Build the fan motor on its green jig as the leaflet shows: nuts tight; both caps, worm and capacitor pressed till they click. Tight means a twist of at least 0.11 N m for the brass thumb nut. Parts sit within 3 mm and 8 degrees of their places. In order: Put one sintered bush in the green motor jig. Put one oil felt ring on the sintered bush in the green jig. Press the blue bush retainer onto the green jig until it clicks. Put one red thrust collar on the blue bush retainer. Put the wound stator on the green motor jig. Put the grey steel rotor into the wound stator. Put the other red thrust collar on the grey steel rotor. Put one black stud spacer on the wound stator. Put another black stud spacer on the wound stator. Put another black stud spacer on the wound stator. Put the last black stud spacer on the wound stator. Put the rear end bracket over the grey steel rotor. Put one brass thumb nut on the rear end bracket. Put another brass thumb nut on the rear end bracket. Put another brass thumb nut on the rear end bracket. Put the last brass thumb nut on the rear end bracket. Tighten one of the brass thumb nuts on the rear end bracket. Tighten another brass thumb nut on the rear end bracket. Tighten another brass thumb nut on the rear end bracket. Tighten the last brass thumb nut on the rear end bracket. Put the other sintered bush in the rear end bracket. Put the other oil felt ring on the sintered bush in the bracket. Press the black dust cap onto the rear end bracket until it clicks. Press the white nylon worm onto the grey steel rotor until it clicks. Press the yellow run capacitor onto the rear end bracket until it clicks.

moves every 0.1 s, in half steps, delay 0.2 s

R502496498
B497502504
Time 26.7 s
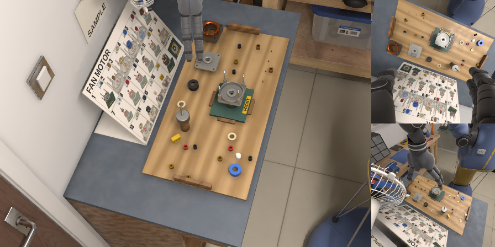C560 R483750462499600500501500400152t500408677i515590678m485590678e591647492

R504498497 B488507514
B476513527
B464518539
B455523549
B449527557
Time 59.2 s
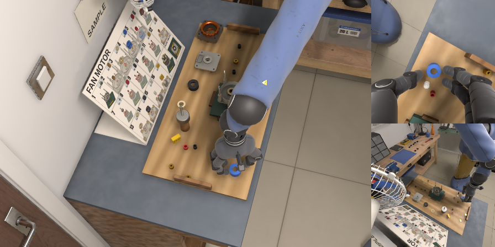C560 R509819387500600500401500488044t500466677i515532678m485532678e574675455

R504522497
R504526497e485514496
R502522500e487512498
R502510500
hold
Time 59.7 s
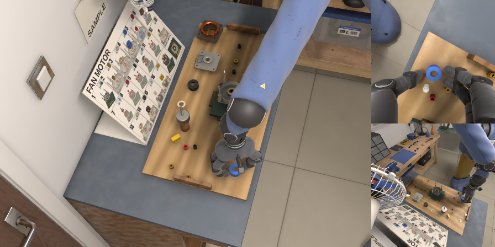C560 R509824387500600500401500488045t500465677i515533678m485533678e571677454

hold
Rt500504500i500496500m500496500
Rt500505500i500495500m500495500
Rt500505500i500495500m500495500
Rt500505500i500495500m500495500
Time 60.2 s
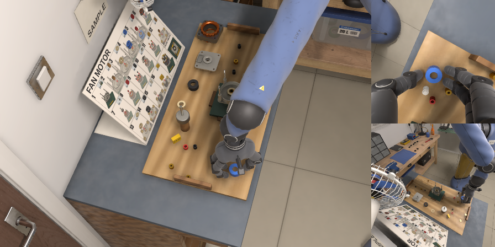C560 R509825387500600500401500488042t500467677i515532678m485531678e571678454

Rt500505500i500495500m500495500
Rt500505500i500495500m500495500
Rt500501500i500495500m500499500
Rt500503499i500498499m500498499
Rt500506498i500497499m500496499
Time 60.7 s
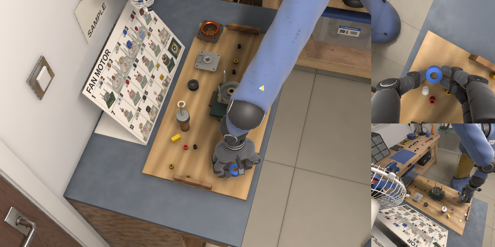C560 R509825387500600500401500488030t500473677i515525678m485526678e571678454

Rt500507498
R502496500t500507498i500496499m500495499
R502484502i500495499
R503468506
R503450520500504502500
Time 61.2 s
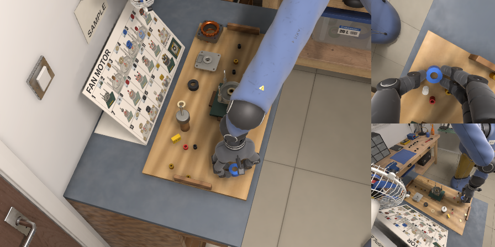C560 R508824387500600500401500488029t500474677i515525678m485525678e572677454

R503440538500508500500
R501432563500512500500
R500428583500514500500
R502428593500516500500
R500428595502516500500e562488542
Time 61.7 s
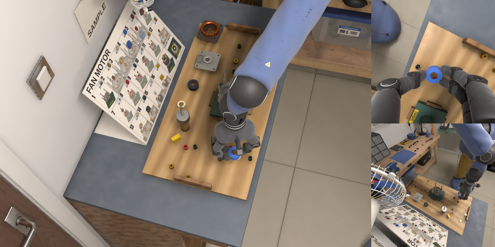C560 R509809400499600499400499496029t500474677i515525678m485525678e585674465

R500430595502516500500e558484531
R500428593502516498500e553486527
R501430597504516497500
R501434597504518499500
R500454595504516499500
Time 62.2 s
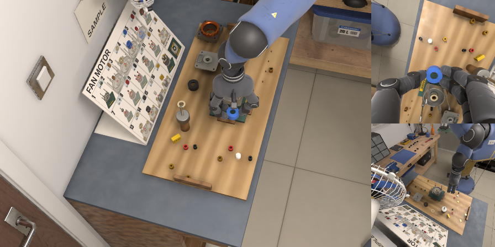C560 R509791426499600498401500511029t500474677i515525678m485525678e603671476

R501474591502516500500
R500496573502512500500
R501508553502510500500e503508508
R501516532504506499500e494508503
R503516516e493512505
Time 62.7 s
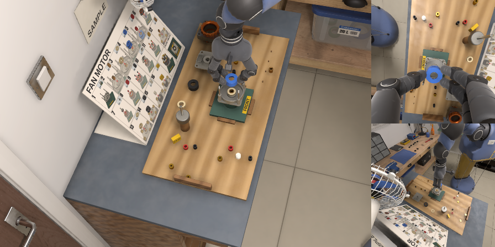C560 R509786447499600498403500523029t500474677i515525678m485525678e611672482

R503510506
hold
hold
hold
R504506497
R504516497
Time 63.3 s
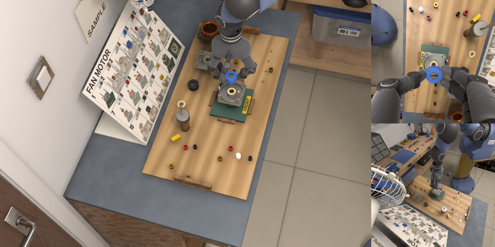C560 R509789449500600500403500524029t500474677i515525678m485525678e611673482

R504530499
R504540499
R504544499
R502542500
R502536498
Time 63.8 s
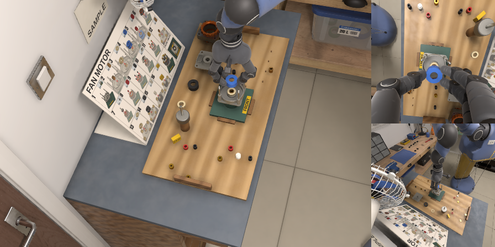C560 R509797449500600500403500524029t500474677i515525678m485525678e609678485

R502526500
R504518499e490514504
R504514499e492512503
R504510497e492512503
R502508498e492512503
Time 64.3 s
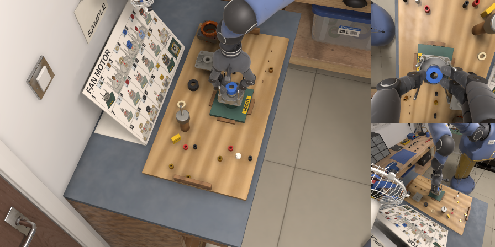C560 R509805449500600500403500524029t500474677i515525678m485525678e607682486

hold
R502500498
Rt500505499i500496499m500496499
Ri500497499
Rt500504499m500497499
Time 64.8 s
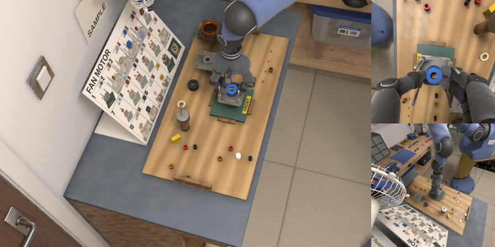C560 R509807449499600500403500524028t500474677i515525678m485525678e606683486

Rt500502500i500499500m500499500
Rt500499500i500501500m500501500
R504498497500500500500t500498499i500503500m500503500
Rt500497499i500504500m500504500
Rt500496500i500506501m500505500
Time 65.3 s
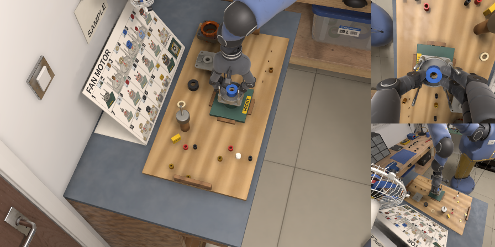C560 R509807449499600500403499524031t500472677i515525678m485526678e606683487

R502496498t500495500i500507501m500503500
Ri500507501
Rt500495501i500508501
Rt500495501
Ri500507501
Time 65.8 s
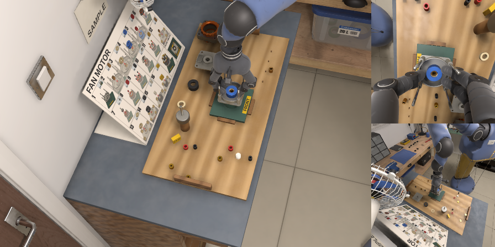C560 R509807449499600500403499525036t500470676i515527678m485530678e606683486

Rt500494501i500506500
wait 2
Rt500494501i500504501
R504496497
R506488497t500493502
R508480497t500500502i500499501m500496500
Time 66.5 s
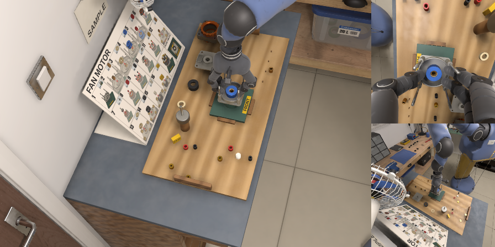C560 R509807449499600500403500525039t500469676i515532678m485530678e606683486

R506482497t500505500i500495500m500495500
Rt500507499m500495500
Rt500507499i500494500m500495500
Rt500506500i500494500m500495500
Rt500505500i500494500m500495500
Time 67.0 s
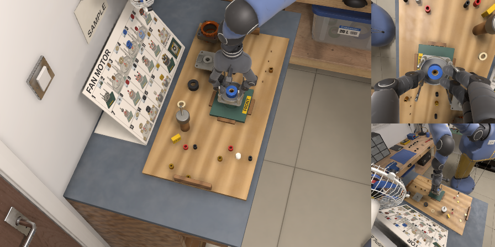C560 R509805449500600500403500524030t500473677i515527678m485524678e607682486

Rt500505500i500494500m500495500
Rt500506500i500494500m500495500
Rt500505500i500494500m500495500
Rt500505500i500494500m500495500
Rt500505500i500494500m500495500
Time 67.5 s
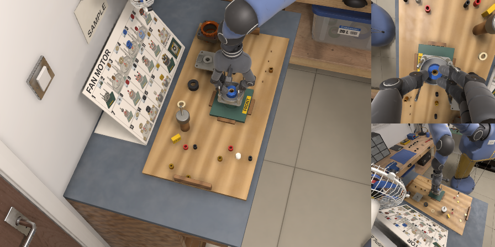C560 R509805449500600500403500524014t500481677i515518678m485516678e607682486

Rt500505500i500494500m500495500
Rt500505500i500494500m500495500
Rt500505500i500494500m500495500
Rt500505500i500494500m500495500
Rt500505498i500495498m500496498
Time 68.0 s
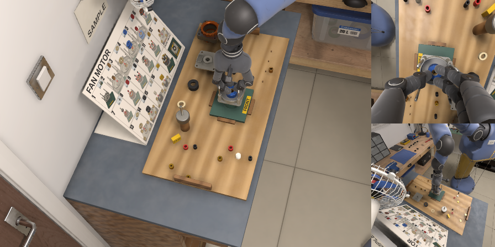C560 R509805449500600500403500524000t500488677i515511679m485510678e607682486

R502498500t500513494i500489495m500489495
R502510500t500520489i500484492m500484492
R502520498t500518491
R502518498t500511495i500491497m500491497
R504514499i500492497
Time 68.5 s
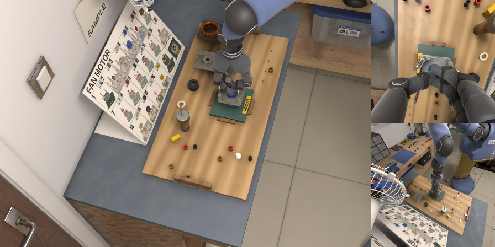C560 R509807449500600500403500524000t500495674i515504676m485504676e607683487

Rt500518490i500486493m500486493
hold
hold
R504490499t500515493i500489495m500489495
R502464500t500502498i500500499m500500499
R502422498t500487501i500513501m500513501e518462485
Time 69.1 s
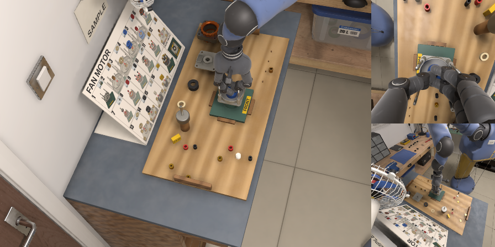C560 R509806449500600500403500524000t500495674i515504676m485504676e607683487

R505396493t500483502i500514501m500514501e523448478
R504406479500498500500i500515502m500515502e512454474
R501438461500496500500
R497476438500492498500t500497501
R497508421500488498500
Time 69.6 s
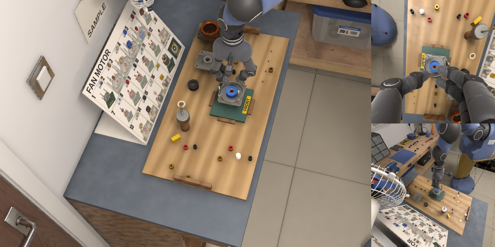C560 R509787445499600500403499523019t500479676i515520678m485520678e611672481

R497542413500488500500t500499500
R501566413500488500500
R502580415498488500500e436530483
R500582417498488502500
R501576423498490502500
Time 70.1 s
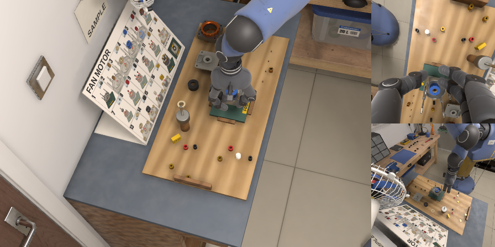C560 R508799423500600501401500512022t500477677i515521678m485521678e597674475

R500568431498490500500
R501554449498492500500
R502542465
R503530481496498503500
R502522489
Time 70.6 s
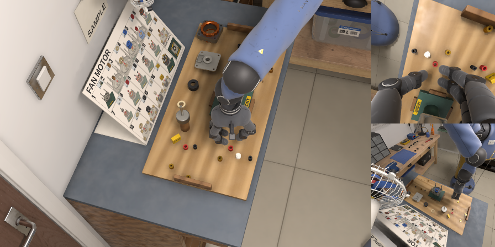C560 R507817408501600501400501505022t500477676i515521678m485521678e583679468

R501512496
R502502498
hold
hold
R502510500
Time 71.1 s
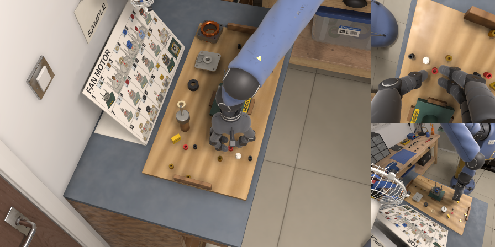C560 R507820406500600500400500504022t500477676i515521678m485521678e582681468

R502524498
R502528498
R502520500
R504510501
hold
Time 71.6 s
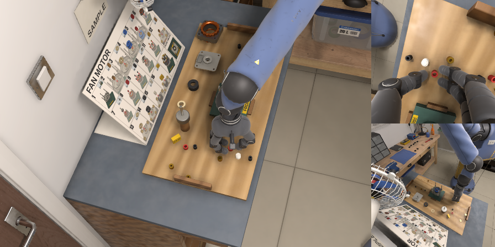C560 R506825406500600499400500504022t500477676i515521678m485521678e579684468

hold
Rt500505500i500495500m500495500
hold
Rt500505500i500495500m500495500
Rt500505500i500495500m500495500
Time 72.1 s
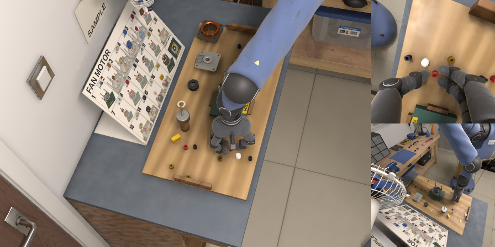C560 R507826406500600499400500504014t500481676i515518678m485518678e580684468

Rt500505500i500495500m500495500
Rt500505500i500495500m500495500
Rt500505500i500495500m500495500
Rt500499500i500495500m500499500
Rt500501499i500499499m500499499
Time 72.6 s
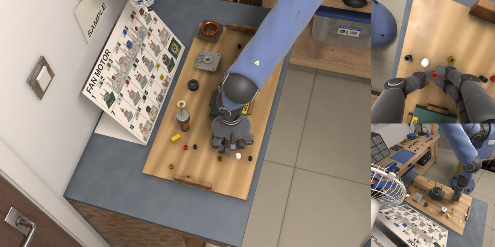C560 R507826406500600499400500504004t500486677i515512678m485512678e580684468

Rt500504498i500498498m500497498
Ri500499499m500497499
hold
Ri500498500
hold
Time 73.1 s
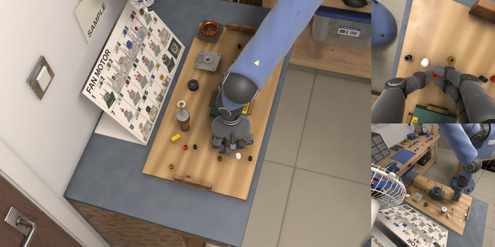C560 R507826406500600499400500504002t500487676i515511678m485512678e579684468

hold
R502484500
R502468502
R502448512500502500500e521478504
R505434528502504500500
R505420550500506500500
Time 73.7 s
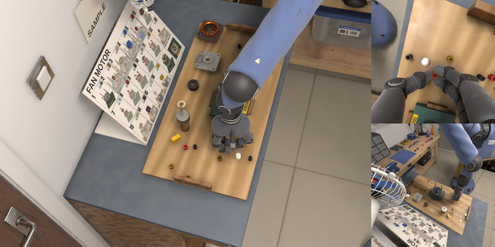C560 R507822407500600499400500504002t500487676i515510678m485512678e583681469

R506414568500510500500
R505412576500512500500
R505412578502512500500
R505412576502510500500
R505416576504510497500e548470506
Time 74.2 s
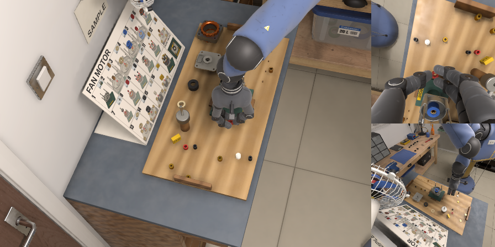C560 R508801423499600498401499512002t500487676i515510678m485512678e599676478

R507438576504512497500e537476504
R506464572502510500500e528492507
R505488562502508500500
R505504550502508500500
R503512532
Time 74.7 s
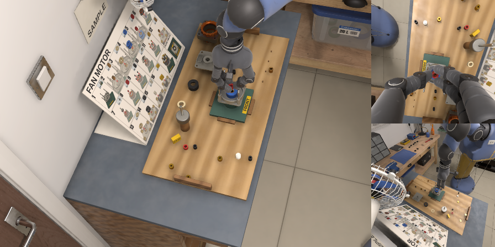C560 R509786443499600499402499521002t500487676i515510678m485512678e611672481

R503516518502502500500
R503510506
hold
R504496499
hold
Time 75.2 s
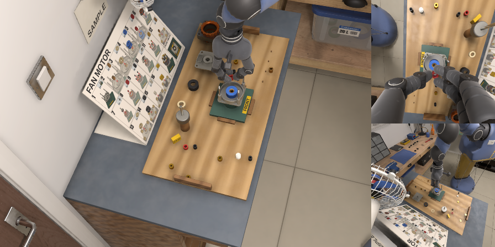C560 R509789449500600500403500524002t500487676i515510678m485512678e612674483

hold
R504506497
R504516497
R504528499
R502534500
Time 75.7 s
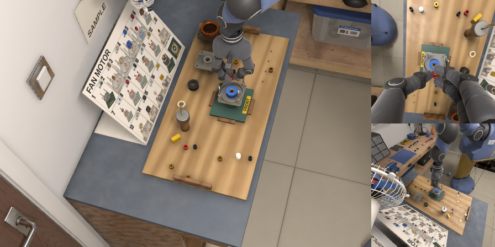C560 R510791449499600500403500524002t500487676i515510678m485512678e611675484

R502538500
R504538499
R504532497
R502524498
R504518497
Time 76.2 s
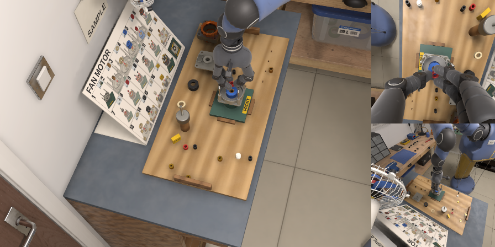C560 R510801449500600500403500524002t500487676i515510678m485512678e608681486

R504514499e490510502
R502510500
R502506498
hold
hold
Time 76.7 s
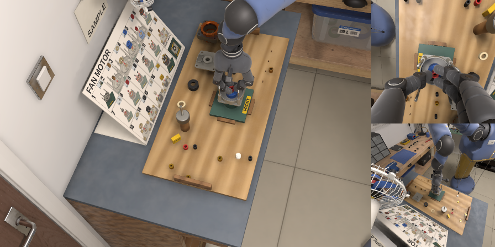C560 R510806449500600500403500524002t500487676i515510678m485512678e607683487

hold
Rt500502499i500499499m500498499
Rt500499500i500503500m500501500
R502498500t500495500i500507500m500505500
Rt500494500i500507500m500506500
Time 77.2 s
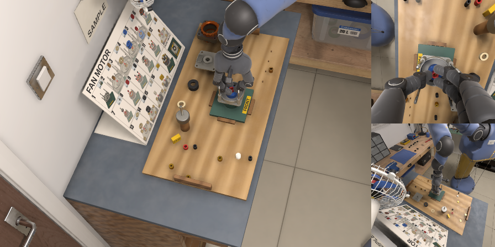C560 R510806449499600500403500524002t500487676i515510678m485512678e607683487

Ri500507500m500506500
Rm500505500
Ri500502500m500504500
hold
Ri500500501m500501501
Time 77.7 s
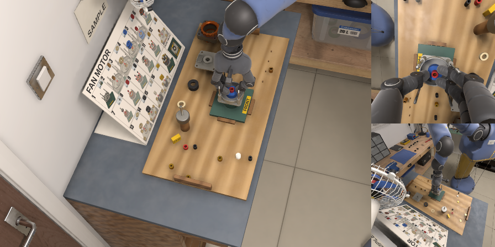C560 R509806449499600500403500524015t500481676i515518678m485518678e607683487

Rm500499501
hold
R504484499t500491500i500511500m500509500
R504458499t500482500i500520499m500519499
R502428500t500476500i500525499m500525499
R502404500t500474500i500526500m500526500
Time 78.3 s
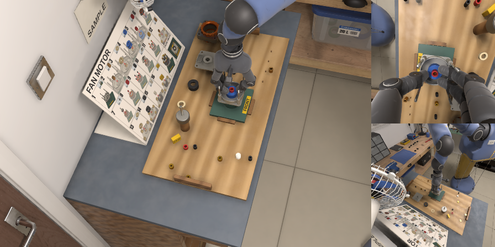C560 R510803449499600500403499524033t500472677i515527678m485527678e608681486

R499412518500490500500t500480500i500519500m500519500
R490440548500472500500e508464478
R482478582500456498500m500505500e499476480
R474504608500444498500e487488484
R472522620500436500500
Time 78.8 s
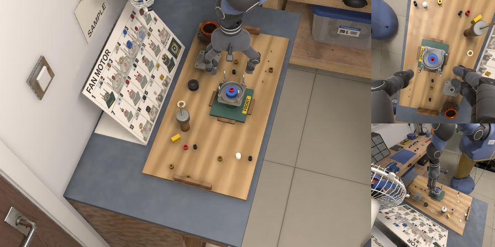C560 R507786462500600499400500501087t500444677i515554678m485554678e613671481

R472532620502434502500
R474540618502436502500
R474542618502436502500e455518487
R474544618502436502500e449520484
R474544618503436504500e445528487
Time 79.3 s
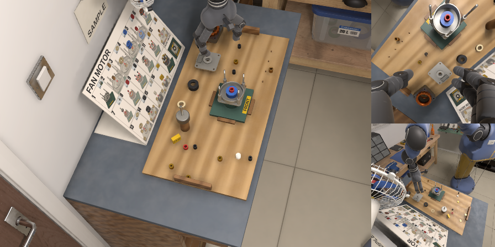C560 R500795491501600499414500449088t500444677i515554678m485554678e606672479

R475544614503440504500e441536490
R478540605502444502500
R482536586502452502500
R489534563503466504500
R495530539503480504500
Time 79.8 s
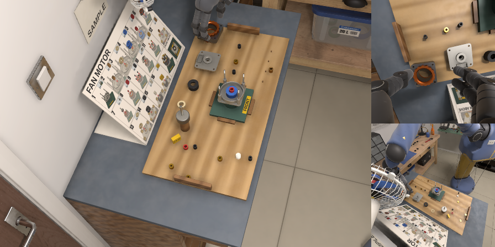C560 R493807520501600499452500412088t500444677i515554678m485554678e592679475

R499526518502490502500
R501518504502494502500
R502508500500498502500
hold
hold
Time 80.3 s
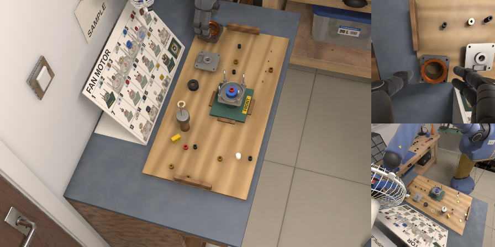C560 R492813525500600500462500408088t500444677i515554678m485554678e589683476

hold
R501510496
R501524494
R503530495
R504526497
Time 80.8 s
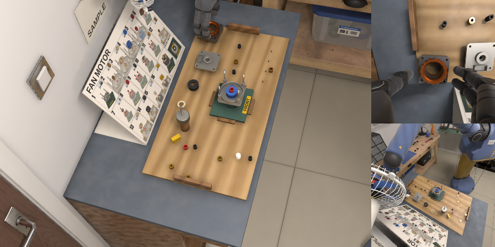C560 R492816525500600500461500408088t500444677i515554678m485554678e589685477

R504522497
R504516497
R504508497
hold
hold
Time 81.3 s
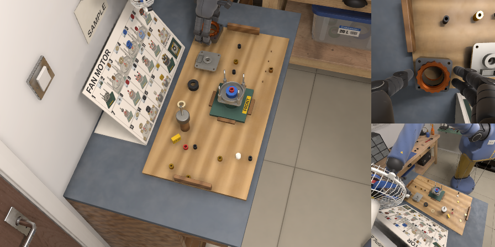C560 R492822525500600500461500408088t500444677i515554678m485554678e588688478

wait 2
Rt500504500i500495500m500496500
Rt500505500m500495500
Rt500505500i500495500m500495500
Rt500505500i500495500m500495500
Rt500505500i500495500m500495500
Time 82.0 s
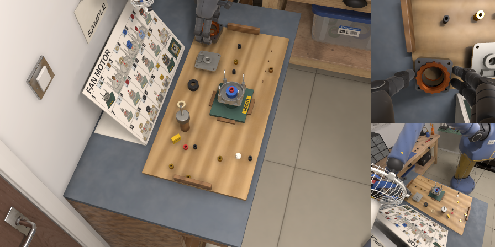C560 R492822525500600500461500408079t500448677i515550678m485550678e588688478

Rt500505500i500499500m500495500
Ri500497500m500497500
Rt500514498i500489499m500490499
Rt500523496i500482498m500483498
Rt500525495i500481497m500481497
R502492498t500526495i500479497m500480497
R503482495
R504466489
R509448470
